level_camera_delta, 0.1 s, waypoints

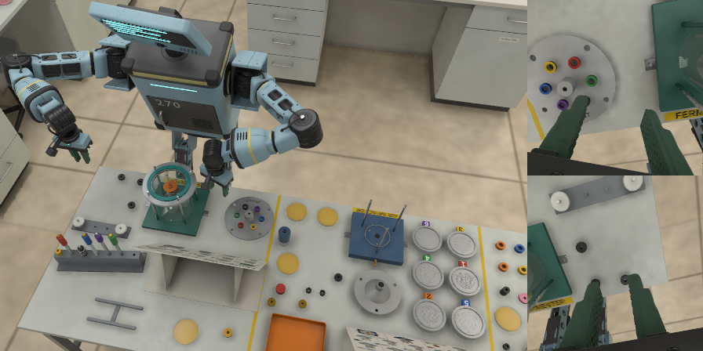R -637 1228 966, 1 100 0, -98 1 21, 26. L -162 1328 904, 0 100 0, -83 0 55, 52. Base. Camera 1539, 0 81 59, 100 0 0

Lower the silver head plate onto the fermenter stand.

R501500500500500500500 L516522499500504500500 B500500500
